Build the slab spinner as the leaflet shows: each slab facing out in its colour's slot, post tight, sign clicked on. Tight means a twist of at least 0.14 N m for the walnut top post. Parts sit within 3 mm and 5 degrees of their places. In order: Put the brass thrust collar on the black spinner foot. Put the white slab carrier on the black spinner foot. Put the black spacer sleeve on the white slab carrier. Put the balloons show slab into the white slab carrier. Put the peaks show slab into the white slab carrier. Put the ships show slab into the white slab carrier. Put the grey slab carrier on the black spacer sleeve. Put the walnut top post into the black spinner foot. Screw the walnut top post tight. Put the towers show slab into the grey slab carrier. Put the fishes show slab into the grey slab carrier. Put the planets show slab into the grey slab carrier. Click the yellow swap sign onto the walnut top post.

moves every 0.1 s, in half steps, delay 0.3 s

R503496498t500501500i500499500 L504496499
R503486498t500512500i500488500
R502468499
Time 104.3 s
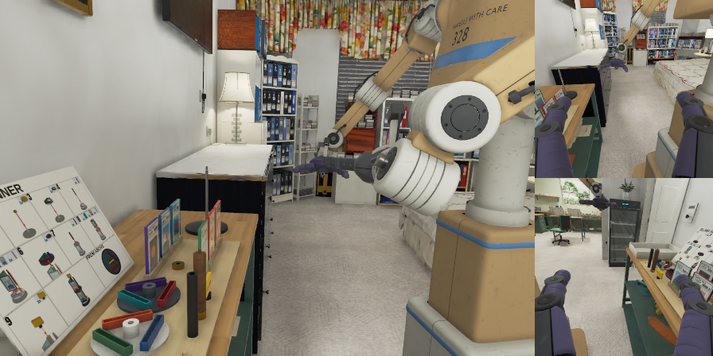C511 R541545527479507403402496521126t500426646i500574647e589484577 L546521411508507599600499492126t500575646i500426647e590471354

R503452500t500511499i500489499
R504440499t500507499i500490499
R504442499t500506500i500489500
R503454498t500505500i500488500
R503468498t500506500i500488500
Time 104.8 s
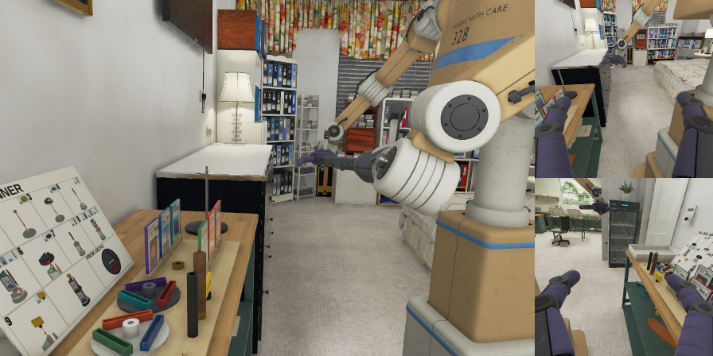C511 R540538527479507403402496521105t500439646i500560647e592481582 L546521411508507599600498492126t500575646i500426647e590471354

Rt500507500i500488500
Rt500508500i500488500
Rt500508500i500488500
Rt500508500i500488500
Rt500508500i500495500
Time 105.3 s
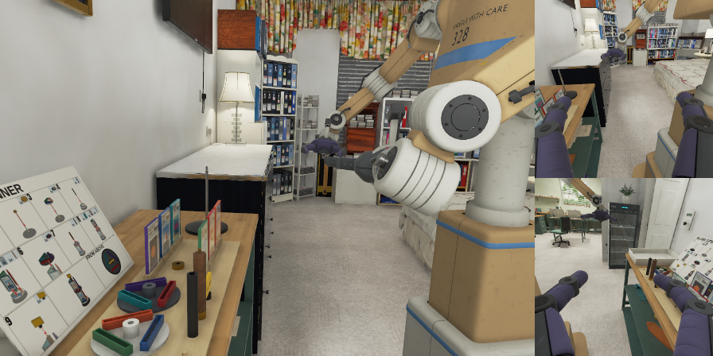C511 R541530527479507403402496521077t500449646i500543647e597476588 L546521411508507599600498492126t500575646i500426647e590471354

Rt500508500i500495500
R505494497t500511500
Rt500502500i500496499
Rt500511498i500481495
R503496498t500505500i500499500
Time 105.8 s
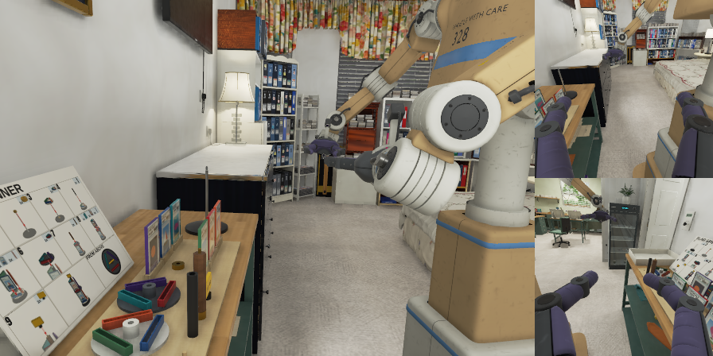C511 R541530527479507403402496521053t500461646i500531647e597476588 L546521411508507599600498492126t500575646i500426647e590471354

Rt500514497i500485496
Rt500500501i500509502
B502500502
B507500506
B513500511
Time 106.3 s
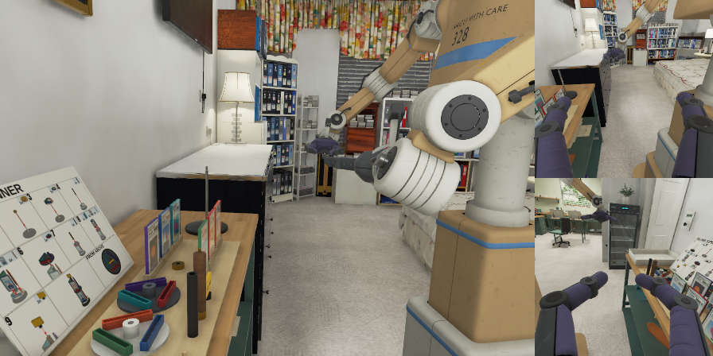C511 R541530526479507403402496521027t500475644i500519644e598476588 L546521411508507599600498492126t500575646i500426647e590471354

B519500515
B524500519
B529500524
B533500528
B537500531
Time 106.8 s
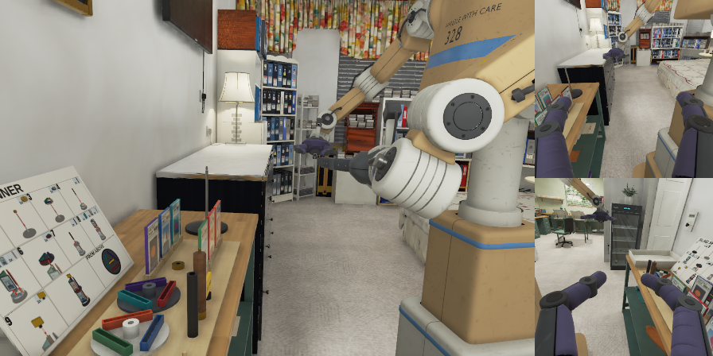C511 R532530522482507402402496517041t500471646i500529646e588476586 L542521407505507600600498495126t500575646i500426647e588471352

B540500533
B541500534
B544500536
B543501536
B542501535
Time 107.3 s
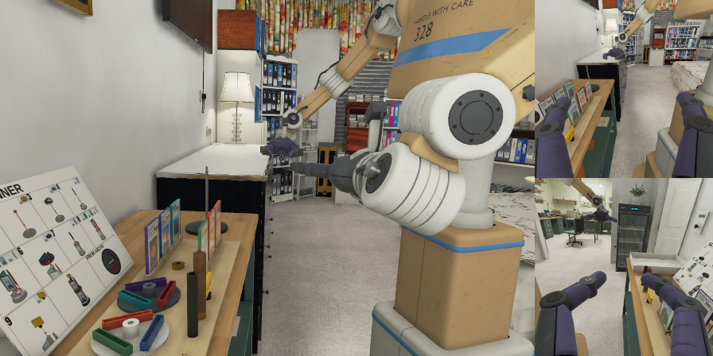C511 R507530506494507400400496506042t500470646i500529646e558476576 L530521393493507600600498507126t500575646i500426647e582471344

B541500534
B540500533
B537500530
B534500528
B528500523
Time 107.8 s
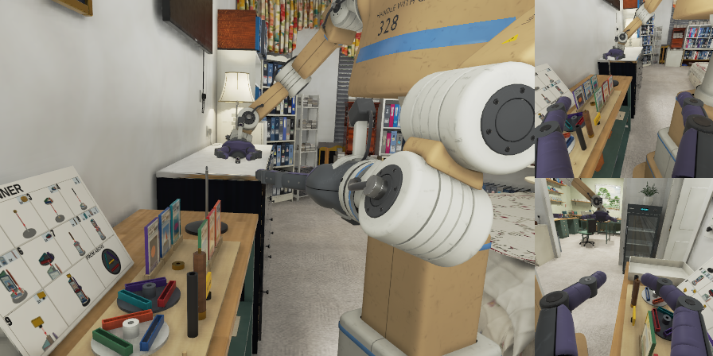C511 R480530483507507400400496493042t500470646i500529646e520476560 L517521374480507598598498520126t500575646i500426647e576471332

B523500519
B518500515
B513500511
hold
hold
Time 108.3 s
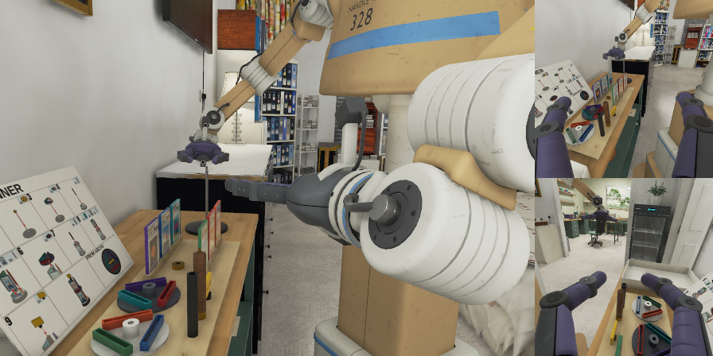C511 R463530466516507402401496484042t500470646i500529646e495475545 L510521361472507596596498529126t500575646i500426647e572471324

hold
hold
hold
hold
hold
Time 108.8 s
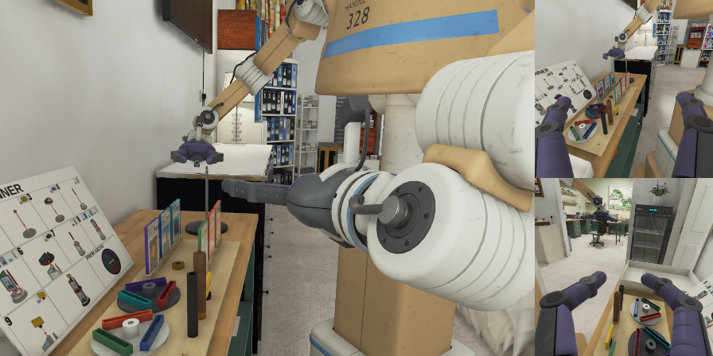C511 R461530464517507402402496482042t500470646i500529646e490475542 L510521359470507595595499530126t500575646i500426647e572471322

hold
hold
R504500499 L506502501
R502512499e498522494 L503514500e490518507
R502530499e497542492 L503528500e487534506
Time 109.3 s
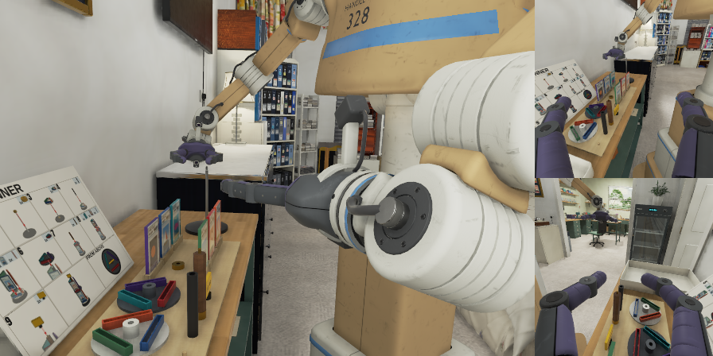C511 R461530463517507402402496483042t500470646i500529646e490476542 L509521359470507595595498530126t500575646i500426647e571471322

R503542498e497552490 L503542500e487546509
R504550499e493554483 L503550500e483550517
R503544500e494548487 L503544500e486546512
R503538500e495544493 L504538502e492542506
R504538499e495544493 L506538501e495542503
